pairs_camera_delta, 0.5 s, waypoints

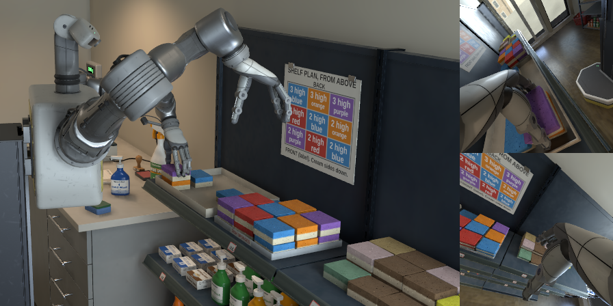R 66 -86 1614, -3 97 25, 95 -5 30, 104, tips 9 -10 133, 25 112 135, 7 113 135, -11 113 131. L -199 57 2432, -2 97 24, -49 -22 84, 104, tips 8 13 132, 24 -109 136, 7 -111 135, -11 -110 131. Base. Camera 733, 3 -97 -25

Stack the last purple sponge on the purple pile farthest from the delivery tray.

R: position x=+0 y=+0 z=+0 rotation rx=+0.1 ry=+0.0 rz=+0.0 | L: position x=-1 y=-2 z=+0 rotation rx=+0.4 ry=+0.0 rz=+0.1 grip=-16 thumb thumb_x=+0 thumb_y=-9 thumb_z=+2 index index_x=+0 index_y=+3 index_z=+1 middle middle_x=+0 middle_y=+3 middle_z=+0 ring ring_x=+0 ring_y=+3 ring_z=+0 | base forward=+0 left=+0 turn_left=+0.0
